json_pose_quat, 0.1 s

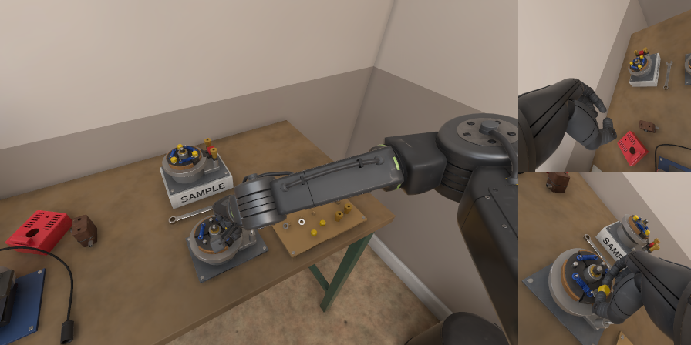R 440 57 83, 0 0 -100, 81 59 0, 5, tips 15 26 91, 16 49 91, 6 37 56, -8 35 49, -18 34 45. L 419 432 366, 0 0 -100, -95 31 0, 4, tips 15 -27 91, 15 -51 91, 6 -36 63, -8 -34 55, -18 -33 50. Base. Camera 136 -1 539, 73 -2 -68, -3 -100 0
{"right": {"position": [0.440, 0.057, 0.083], "rotation": [0.002, 0.452, 0.892, -0.001], "gripper": 0.005, "thumb": [0.015, 0.026, 0.091], "index": [0.016, 0.049, 0.091], "middle": [0.006, 0.037, 0.056], "ring": [-0.008, 0.035, 0.049], "little": [-0.018, 0.034, 0.045]}, "left": {"position": [0.419, 0.432, 0.366], "rotation": [0.000, 0.589, -0.808, 0.002], "gripper": 0.004, "thumb": [0.015, -0.027, 0.091], "index": [0.015, -0.051, 0.091], "middle": [0.006, -0.036, 0.063], "ring": [-0.008, -0.034, 0.055], "little": [-0.018, -0.033, 0.050]}, "base": [0.000, 0.000, 0.000]}

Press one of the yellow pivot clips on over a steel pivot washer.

{"right": {"position": [0.440, 0.057, 0.078], "rotation": [0.002, 0.443, 0.896, -0.001], "gripper": 0.000, "thumb": [0.015, 0.028, 0.090], "index": [0.016, 0.046, 0.090], "middle": [0.006, 0.037, 0.055], "little": [-0.017, 0.034, 0.045]}, "left": {"position": [0.420, 0.432, 0.366], "thumb": [0.015, -0.028, 0.091], "middle": [0.006, -0.036, 0.062], "little": [-0.017, -0.033, 0.049]}}
